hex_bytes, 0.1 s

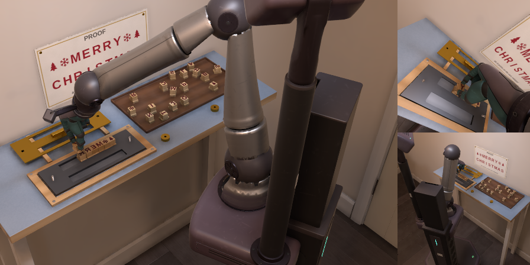R -299 945 1023, 8 99 -9, -66 12 74, 5, tips 15 33 124, 16 61 125, 7 45 63, -10 42 56, -22 41 51. Base. Camera 1013, 1 66 75, 100 -2 0

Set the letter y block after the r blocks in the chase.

8147F0806800800800FFF800800800800800800800800800800800800800800800800800800
